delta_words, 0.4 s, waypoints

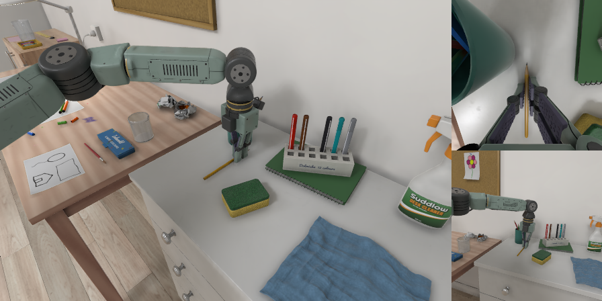R 11 444 570, -4 100 5, 68 6 -73, 7. Camera 461, -3 61 80, 100 5 0

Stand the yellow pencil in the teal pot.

R left 1 up 12 away 1 tipaway 0 close 2
